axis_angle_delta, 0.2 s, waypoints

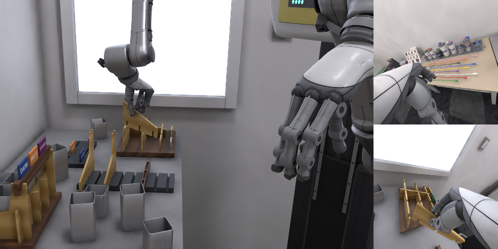R 178 -611 185, 2 -20 -98, -99 -11 0, 1, tips 17 41 134, 26 58 135, 7 58 135, -11 46 60. L 445 199 372, 0 0 -100, -100 0 0, 104, tips 9 10 133, 25 -112 135, 6 -113 135, -11 -113 131. Base. Camera 883 438 560, -63 -71 -31, -75 66 4

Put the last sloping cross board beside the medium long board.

right position: -1.6 -2.2 0.4; rotation: 0.01 0.01 1.00 9.5; gripper: 0.0; thumb: 0.1 1.4 -0.5; index: -0.2 -0.7 -0.3; middle: 0.0 -0.8 -0.4; ring: 0.0 0.0 0.0
left position: 0.0 0.0 0.0
base: 0.0 0.0 0.0
